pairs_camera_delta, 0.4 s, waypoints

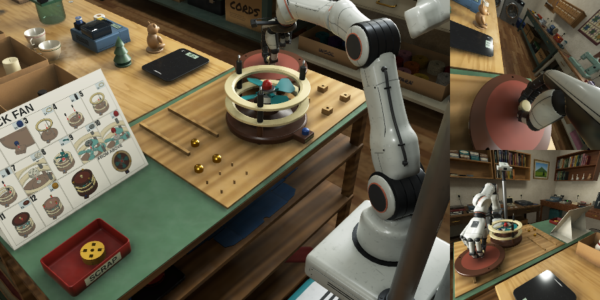R 165 -319 1688, 3 78 63, -16 -62 77, 16, tips 21 48 176, 34 86 177, 8 85 178, -15 61 80, -31 60 72. Base. Camera 883, -3 -78 -62

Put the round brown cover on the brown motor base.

position x=-7 y=-114 z=-101 rotation rx=+0.1 ry=+0.8 rz=+0.8 grip=-15 thumb thumb_x=+2 thumb_y=+25 thumb_z=-9 index index_x=-2 index_y=-13 index_z=-4 middle middle_x=-1 middle_y=-13 middle_z=-5 ring ring_x=+0 ring_y=+1 ring_z=+0 little little_x=+1 little_y=-1 little_z=+0 | base forward=+0 left=+0 turn_left=+0.0
